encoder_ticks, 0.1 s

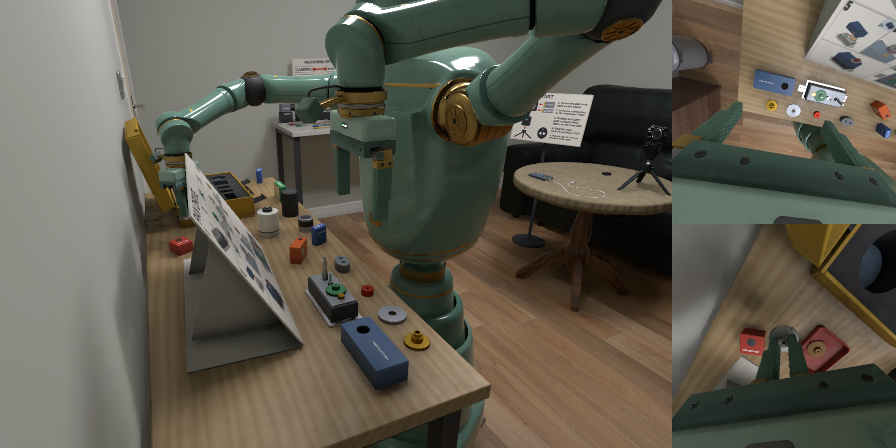R joints 103 35 -111 75 -107 87 -129, 584 -254 88, 1 0 -100, -64 -77 0, 12. L joints 0 122 17 123 148 -93 66, 370 347 275, 0 0 -100, 0 -100 0, 110. Torso joints 302. Base. Camera 632 872 476, -36 -85 -38, -92 40 -1
3224,2449,787,2897,832,3041,585,12,2045,3437,2244,3452,3735,985,2796,110,302,0,0,2048

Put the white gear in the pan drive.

3243,2481,790,2993,813,3050,697,8,2045,3437,2244,3453,3735,985,2796,110,302,0,0,2048
